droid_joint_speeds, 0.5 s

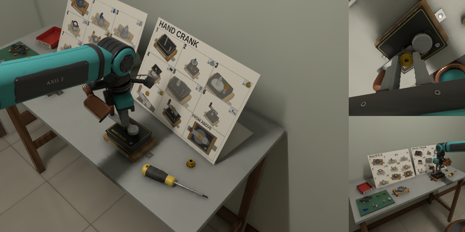R joints -22 -6 113 0 73 -152, 545 194 899, 0 0 -100, -11 -99 0, 22. Base. Camera 347 -488 1602, 34 62 -71, 88 -48 0

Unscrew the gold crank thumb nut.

[0.00, 0.00, 0.00, 0.00, 0.00, -0.08, 1.00, 0.000, 0.000, 0.000]
